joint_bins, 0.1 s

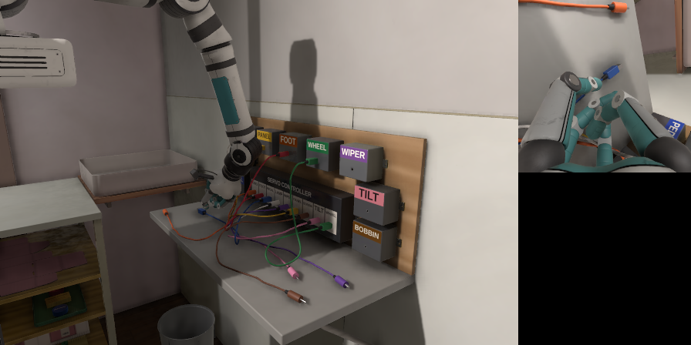R joints -2 81 82 -117 -47 105, 535 177 49, -14 65 -75, 95 31 9, 17, tips 0 -20 146, -20 6 98, 10 13 147, -8 11 146, 9 3 129. Torso joints 970. Base. Camera 85 -833 415, 51 83 -24, 85 -53 -2

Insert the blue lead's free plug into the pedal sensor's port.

125 129 127 131 128 131 28 128 128 128 128 128 128 128 128 128 128 128 128 128 128 128 128 128 128 128
